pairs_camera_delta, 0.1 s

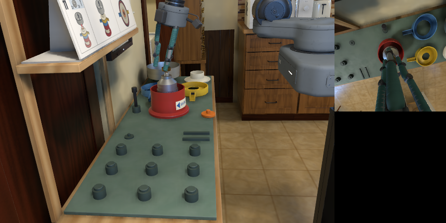R -15 -164 1061, -19 90 40, -38 -44 81, 35. Camera 434, -6 -92 -38

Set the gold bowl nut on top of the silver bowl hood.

position x=+0 y=+3 z=+1 rotation rx=+0.4 ry=+0.1 rz=-0.3 grip=-7
